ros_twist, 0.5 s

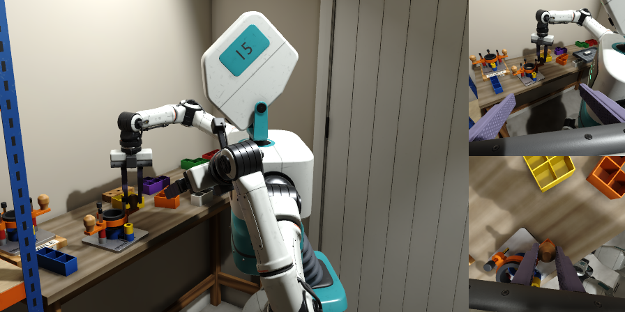R 445 -216 937, 2 0 -100, -99 -11 -2, 33. L 236 232 1148, 32 -83 -46, -89 -43 16, 128. Base. Camera 234 1264 1515, -8 -96 -28, -100 8 0

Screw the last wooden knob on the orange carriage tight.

right_twist: {linear: {x: 0.001, y: 0.000, z: -0.001}, angular: {x: 0.00, y: 0.00, z: -0.09}}
right_gripper: {position: 0.023}
left_twist: {linear: {x: 0.000, y: 0.000, z: 0.000}, angular: {x: 0.00, y: 0.00, z: 0.00}}
left_gripper: {position: 0.128}
cmd_vel: {linear: {x: 0.000, y: 0.000}, angular: {z: 0.000}}
